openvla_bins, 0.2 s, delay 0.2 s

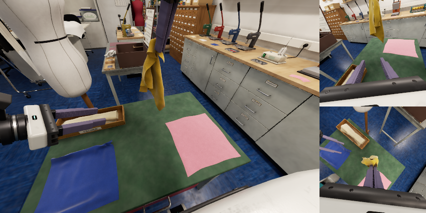R 1 -187 333, -21 53 82, 65 -55 52, 2. L -230 36 395, 61 -8 79, 70 53 -48, 58. Base. Head -17 43. Camera 1298, 0 -73 -68

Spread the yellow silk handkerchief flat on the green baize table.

129 128 128 122 139 140 0 131 125 127 131 134 124 116 128 128 128 128 128
